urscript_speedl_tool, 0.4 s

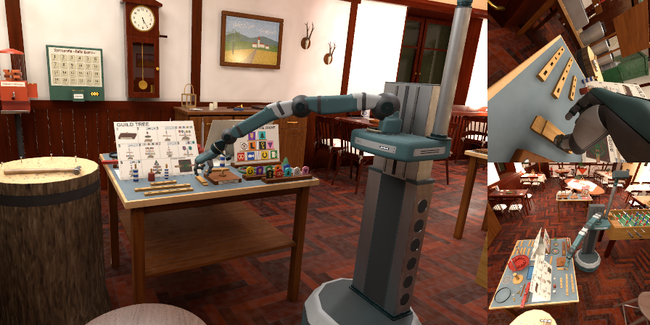R -175 489 1657, -7 93 36, -98 0 -20, 20, tips 15 22 124, 15 72 125, 6 44 74. Base. Camera 1311, 1 25 97, 100 -5 0

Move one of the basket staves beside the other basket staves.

speedl(in_tool([0.027, -0.013, 0.072, 0.00, 0.00, 0.00]), a=5)
rq_move(201)
set_thumb([0.000, 0.000, 0.000])
set_index([0.000, 0.000, 0.000])
set_middle([0.000, 0.000, 0.000])
set_base([0.000, 0.000, 0.000])
